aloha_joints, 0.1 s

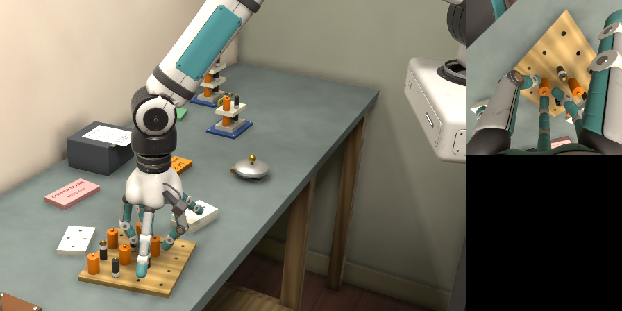R joints -16 57 87 0 35 34, 621 164 41, 0 0 -100, 95 -30 0, 28, tips 0 -22 147, 113 -37 129, 13 18 147, -13 18 146, -112 -36 130. Torso joints 778. Camera 437 1116 673, 5 -90 -43, -100 -8 5
[-0.283, 1.003, 1.525, -0.003, 0.615, 0.593, 0.18, 0.000, -0.022, 0.147, 0.113, -0.037, 0.129, 0.013, 0.018, 0.147, -0.013, 0.018, 0.146, -0.112, -0.036, 0.130, 0.778]

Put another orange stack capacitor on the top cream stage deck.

[-0.283, 1.004, 1.525, -0.003, 0.613, 0.593, 0.15, 0.000, -0.019, 0.147, 0.114, -0.037, 0.128, 0.011, 0.015, 0.147, -0.012, 0.016, 0.147, -0.113, -0.036, 0.129, 0.778]
